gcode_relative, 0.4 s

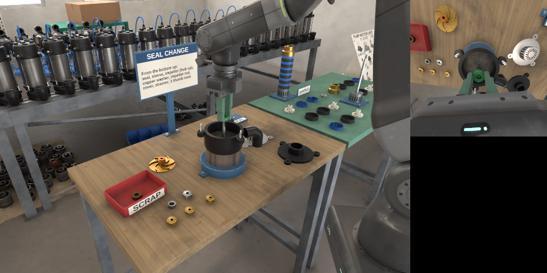R 460 -275 180, 0 0 -100, -46 -89 0, 26. Camera 400 492 534, 13 -86 -49, -99 -15 -1

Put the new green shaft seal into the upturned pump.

G91 G1 X-0.5 Y0.0 Z-21.4 A0.0 B0.0 C0.0 S0.0
